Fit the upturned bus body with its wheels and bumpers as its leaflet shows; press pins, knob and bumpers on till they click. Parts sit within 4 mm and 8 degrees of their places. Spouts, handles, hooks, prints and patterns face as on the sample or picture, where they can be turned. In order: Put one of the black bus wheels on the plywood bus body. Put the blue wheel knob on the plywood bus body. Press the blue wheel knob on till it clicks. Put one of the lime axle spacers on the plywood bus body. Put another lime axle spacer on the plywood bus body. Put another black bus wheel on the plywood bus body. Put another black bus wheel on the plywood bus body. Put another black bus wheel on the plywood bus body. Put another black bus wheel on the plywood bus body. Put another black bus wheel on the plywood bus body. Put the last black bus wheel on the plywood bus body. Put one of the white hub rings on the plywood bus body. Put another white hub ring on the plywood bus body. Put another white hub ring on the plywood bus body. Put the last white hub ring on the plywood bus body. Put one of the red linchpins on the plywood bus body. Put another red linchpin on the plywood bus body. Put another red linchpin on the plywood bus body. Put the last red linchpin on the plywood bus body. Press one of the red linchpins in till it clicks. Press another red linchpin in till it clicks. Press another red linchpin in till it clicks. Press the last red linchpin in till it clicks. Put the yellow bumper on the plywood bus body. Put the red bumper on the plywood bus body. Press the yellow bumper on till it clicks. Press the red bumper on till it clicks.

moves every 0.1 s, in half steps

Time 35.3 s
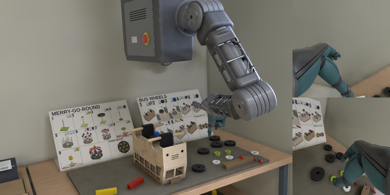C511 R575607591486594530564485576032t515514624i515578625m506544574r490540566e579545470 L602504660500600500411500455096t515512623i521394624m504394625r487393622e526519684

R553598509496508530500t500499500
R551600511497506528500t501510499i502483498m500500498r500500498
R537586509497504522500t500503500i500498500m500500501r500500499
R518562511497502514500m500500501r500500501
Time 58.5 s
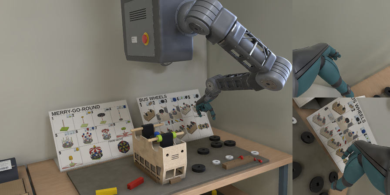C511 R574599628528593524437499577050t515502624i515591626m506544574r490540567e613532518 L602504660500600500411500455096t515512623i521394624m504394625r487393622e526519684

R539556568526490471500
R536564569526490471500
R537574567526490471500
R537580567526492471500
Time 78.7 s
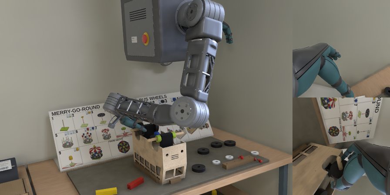C511 R487594579574563525455517588048t515504625i515590626m506544570r490541562e534556490 L602504660500600500411500455096t515512623i521394624m504394625r487393622e526519684

Rt500501500i500499500m500500505
Rr500500503
hold
hold
R477488492t500498500i500502500
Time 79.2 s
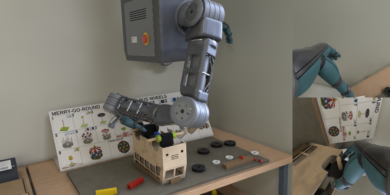C511 R487594579574563525455517588047t515504625i515589626m506543574r490541566e534556490 L602504660500600500411500455096t515512623i521394624m504394625r487393622e526519684

R457474483
R446452478500504508500
R461438484500508516500
R514444503498510522500
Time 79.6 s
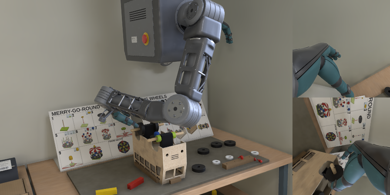C511 R479586575571567523457515589049t515503625i515591626m506543574r490541566e527554488 L602504660500600500411499455096t515512623i521394624m504394625r487393622e526519684

R569464522498510524500e539508485
R605482535497512526500e561512487
R610488538496512530500e561510487
R606492537496512532500e557506486
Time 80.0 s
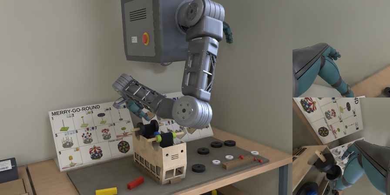C511 R495581581558580516462509592049t515503625i515591626m506543574r490541566e537555485 L603504660500600500411500455096t515512623i521394624m504394625r487393622e526519684

R609496536498514532500e558506490
R607500535498516532500e557504494
R605504535497514534500
R601508534497514534500
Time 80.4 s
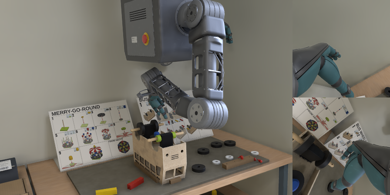C511 R516581588539592510470503595049t515503625i515591626m506543574r490541566e548556484 L602504660500600500411500455096t515512623i521394624m504394625r487393622e526519684

R601512534497514534500
R597520533497514534500
R597526533495514534500
R593536530495514534500
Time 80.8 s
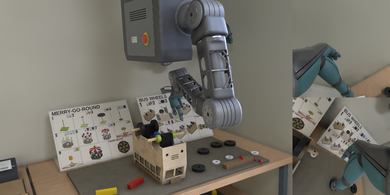C511 R536585595516599505479499598049t515503625i515591626m506543574r490541566e560556485 L602504660500600500411500455096t515512623i521394624m504394625r487393622e526519684

R592542529497514534500
R590552527497516534500
R588560528497516534500
R582568527497514534500
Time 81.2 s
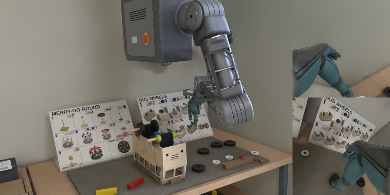C511 R553596601492600502490497599049t515503625i515591626m506543574r490541566e570555487 L602504660500600500411500455096t515512623i521394624m504394625r487393622e526519684

R578576526498514532500
R573582523496512530500
R566586523496512530500
R556592523499512529500
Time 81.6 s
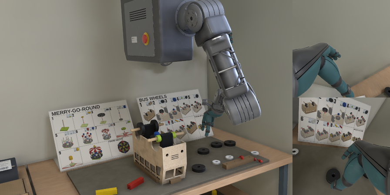C511 R567612606470595501499499600049t515503625i515591626m506543574r490541566e577555492 L602504660500600500411500455096t515512623i521394624m504394625r487393622e526519684

R544592522500512525500
R519576515500508516500
R500552508499504510500
R493528502
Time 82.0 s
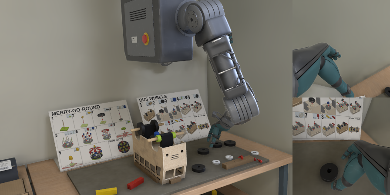C511 R572627609458591503505499600049t515503625i515591626m506543574r490541566e578556500 L602504660500600500411500455096t515512623i521394624m504394625r487393622e526519684

R496510501
hold
hold
hold
hold
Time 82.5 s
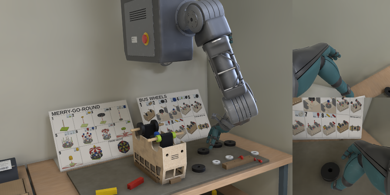C511 R572629609457590503505500600049t515503625i515591626m506543574r490541566e578556501 L602504660500600500411500455096t515512623i521394624m504394625r487393622e526519684

hold
R499500498
hold
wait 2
R483512502498500500500
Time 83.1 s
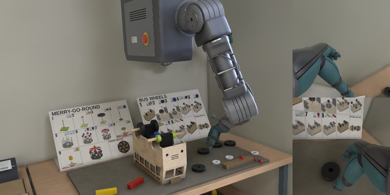C511 R572629609457590503505500600049t515503625i515591626m506543574r490541566e577556501 L602504660500600500411500455096t515512623i521394624m504394625r487393622e526519684

R464524503
R460532502
R475530502
R492524500
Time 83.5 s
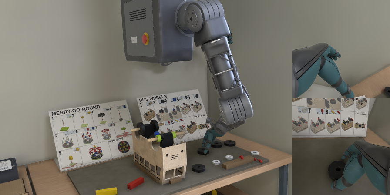C511 R565634609458591502505500600049t515503625i515591626m506543574r490541566e574557502 L602504660500600500411500455096t515512623i521394624m504394625r487393622e526519684

R496514501
R498506501
hold
hold
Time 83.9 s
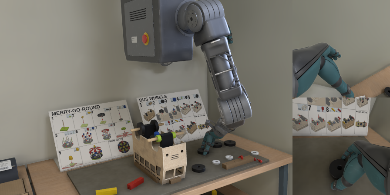C511 R565636609458591502505500600050t515502625i515591626m506543574r490541566e574557503 L602504660500600500411500455096t515512623i521394624m504394625r487393622e526519684

hold
Rt500501500
Rt500510500i500490500
Rt500511500i500489500
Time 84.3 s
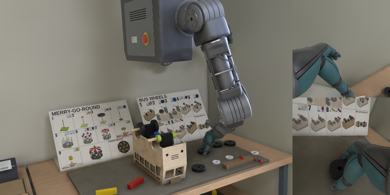C511 R565636609458591502505500600047t515504625i515589626m506543574r490541566e574557503 L602504660500600500411500455096t515512623i521394624m504394625r487393622e526519684

Rt500511500i500490500
Rt500511499i501491499r500500499
R500502500t501528495i502474495m500500497r500500497
Rt503543488i505458487
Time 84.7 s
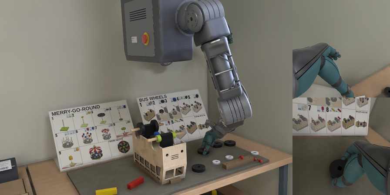C511 R565636609458591502505501600036t516511624i516581625m506543573r490541565e574557503 L602504660500600500411500455096t515512623i521394624m504394625r487393622e526519684

Rt503546486i505457485m500500497r500500497
Rt503544487m500500497r500500497
Rt505540489i493462487m500500497
Rt505535491i501466491m500500497r500500497
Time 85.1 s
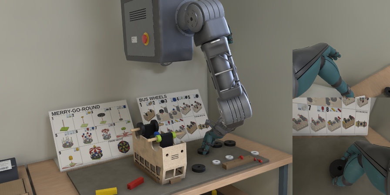C511 R565636609458591502505501600035t516512625i515580625m506544569r490541561e574557503 L602504660500600500411500455096t515512623i521394624m504394625r487393622e526519684

Rt503527495i502474495m500500497r500501497
R498488500t502518497i499482497m500500497
R498464500t501509499i499492499m500500497r500501497
R490434498499500496500t498501500i500499500m500500497
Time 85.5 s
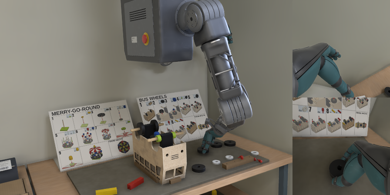C511 R565633609458591502505500600036t517511624i515581625m507544566r490542558e574557502 L602504660500600500411500455096t515512623i521394624m504394625r487393622e526519684

R475412492502498486500t498502500i501498500m500501500r500500501
R460402486503494478500t498508500i501492500m500500503r500500503
R450402479504492474500t501519498i502482498
R442404477505492472500t502533493i503468493m500500501
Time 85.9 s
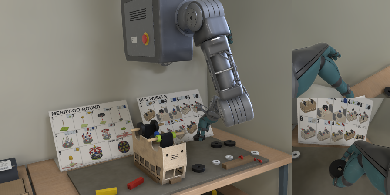C511 R558614607470595502502498600036t515511625i515581625m506544567r490542559e571556492 L602504660500600500411500455096t515512623i521394624m504394625r487393622e526519684

R436406477506492468500t504544487i505458486m500501498r500500499
R434410475506490467500t504541489i505461488r500501497
R432414475507490465500t504537491i503463490m500500497
R429422472507490465500t506533492i498467491m500500498
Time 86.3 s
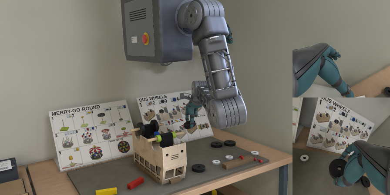C511 R546596602493600506495494600034t513513624i520581626m507545565r490543557e562556485 L603504660500600500411500455096t515512623i521394624m504394625r487393622e526519684

R423428472507492465500t507528494i498471493r500500499
R421438470507490465500t505521497i499478496m500501499r500500499
R417446469507490463500t502515498i499484498
R416456466507490463500t500512499i500488499
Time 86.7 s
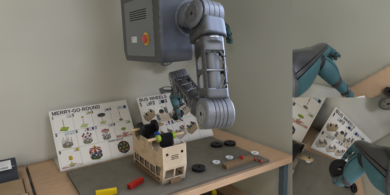C511 R531582596517598512486491599036t518512625i514581625m506545563r490543556e551555481 L603504660500600500411499455096t515512623i521394624m504394625r487393622e526519684

R412462465507492465500t499509499i501491499
R410470463507492465500t499511499i501490499
R408478462507490463500t500517498i502483498m500499501r500500501
R407486462507490463500t501526495i503474495
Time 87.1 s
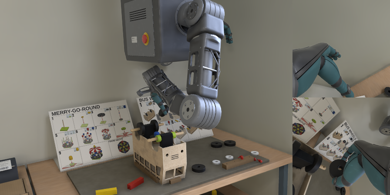C511 R513575588540590519478490597037t517512624i514581625m506545563r490543556e539552476 L602504660500600500411499455096t515512623i521394624m504394625r487393622e526519684

R405492461507490463500t501532493i504469493e460490494
R403496461507490463500m500500499r500500499e463492501
R401502460507490463500t501529494i504472494e459492506
R399508458507492465500t500526495i503474495e454490509
